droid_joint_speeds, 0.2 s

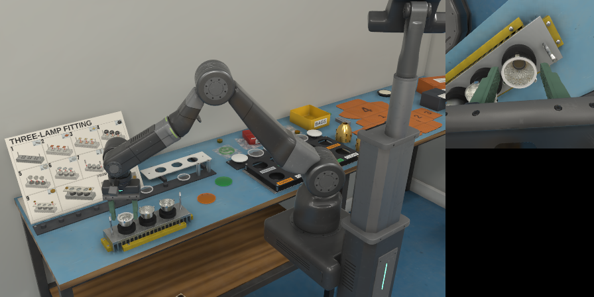R joints -62 54 67 0 59 92, 402 500 94, 0 0 -100, 51 86 0, 57. Torso joints 469. Base. Camera -808 946 975, 74 -50 -46, -56 -83 -1

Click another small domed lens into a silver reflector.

[0.07, -0.13, -0.04, 0.00, 0.18, -0.07, 0.43, 0.000, 0.000, 0.000, 0.00]
